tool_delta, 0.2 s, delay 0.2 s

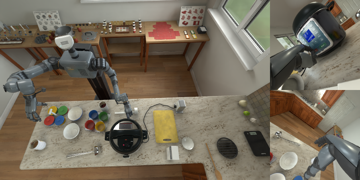R -682 823 312, 0 100 0, -7 0 -100, 96, tips 17 -13 122, 29 106 124, 6 107 125, -18 107 121. L -76 1235 407, 21 82 -53, -30 57 76, 0, tips 35 -77 94, 29 -107 122, 6 -40 64, -13 -37 59. Base. Camera 1272, -1 86 51, 100 1 0

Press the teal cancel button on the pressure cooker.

R500501501 L500502500499500500500t500500500i501493497m500500500r500500500 B500500500
